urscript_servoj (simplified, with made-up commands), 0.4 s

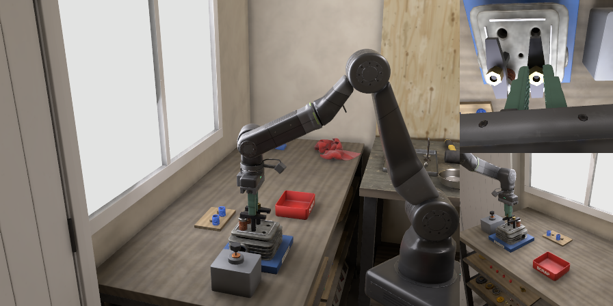R joints -48 32 83 0 64 -171, 438 323 164, 0 0 -100, -63 78 0, 15. Torso joints 438. Base. Camera -633 1105 785, 79 -52 -31, -56 -83 -4
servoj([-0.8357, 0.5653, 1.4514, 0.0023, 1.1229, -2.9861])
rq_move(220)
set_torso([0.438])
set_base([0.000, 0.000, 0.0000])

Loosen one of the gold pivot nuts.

servoj([-0.8352, 0.5664, 1.4487, 0.0018, 1.1255, -2.9828])
rq_move(189)
